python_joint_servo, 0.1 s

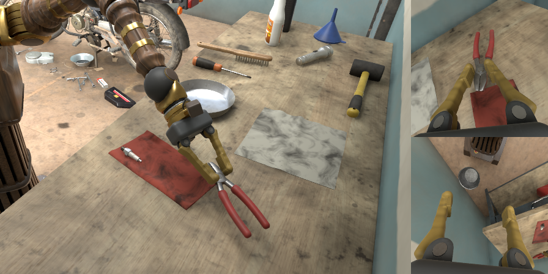R joints 132 12 86 90 130 95 -102, 365 5 179, 0 0 -100, 0 100 0, 100. L joints 134 33 -3 68 91 7 69, 680 571 72, 78 34 -52, 39 -92 -1, 20. Torso joints 270. Camera 1127 341 543, -72 32 -61, 34 94 8
right.servo_j([2.298, 0.210, 1.499, 1.574, 2.266, 1.654, -1.774])
right.gripper.move(0.100)
left.servo_j([2.336, 0.574, -0.048, 1.188, 1.588, 0.119, 1.212])
left.gripper.move(0.020)
torso.move(0.270)

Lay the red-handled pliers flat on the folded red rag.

right.servo_j([2.298, 0.214, 1.499, 1.582, 2.265, 1.650, -1.771])
left.servo_j([2.395, 0.728, 0.154, 1.323, 1.097, 0.352, 1.510])
left.gripper.move(0.001)
torso.move(0.271)
